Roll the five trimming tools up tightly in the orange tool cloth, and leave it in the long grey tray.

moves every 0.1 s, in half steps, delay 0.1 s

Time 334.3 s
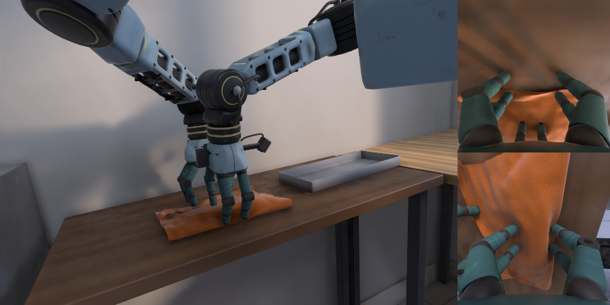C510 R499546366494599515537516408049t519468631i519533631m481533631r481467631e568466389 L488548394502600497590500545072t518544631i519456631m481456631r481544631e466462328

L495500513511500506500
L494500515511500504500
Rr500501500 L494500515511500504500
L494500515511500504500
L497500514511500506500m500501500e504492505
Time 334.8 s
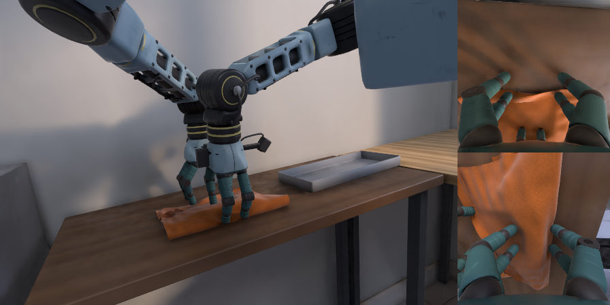C510 R499546366494599515537516408050t519467631i519533631m481533631r481466631e568466389 L486548396499600503590499545072t518544631i519456631m481455631r481544631e466462328

Rr500502500 L496500511509500505500
hold
hold
Rr500502500
Rt500502500 Lr500501500
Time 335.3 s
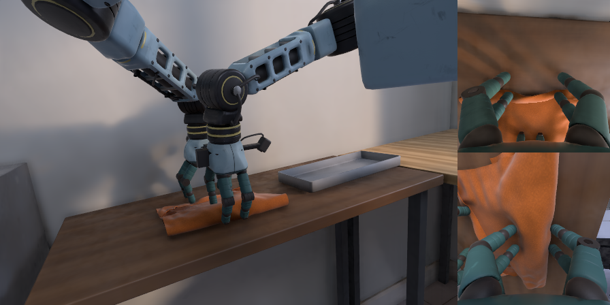C510 R499546366494599515537516408051t519466631i519533631m481533631r481467631e568466389 L486548398497600507590499545072t518544631i519456631m481456631r481543631e466460328

hold
Lm500499500
Rt500503500
hold
R501500498498500499500t501500500i500502500m500502500r500499500
